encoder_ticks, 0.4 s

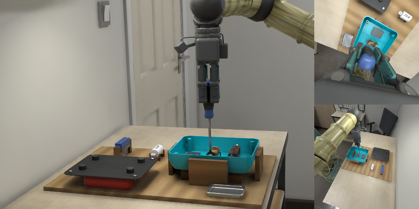R joints 118 24 86 107 -63 -90 -103, 599 72 1089, 0 0 -100, 9 -100 0, 31. Torso joints 527. Base. Camera 395 1362 1339, 25 -95 -20, -97 -25 -4
3396,2319,3026,3268,1330,1024,879,31,527,0,0,2048

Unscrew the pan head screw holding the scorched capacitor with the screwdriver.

3349,2324,3078,3268,1304,990,506,0,526,0,0,2048
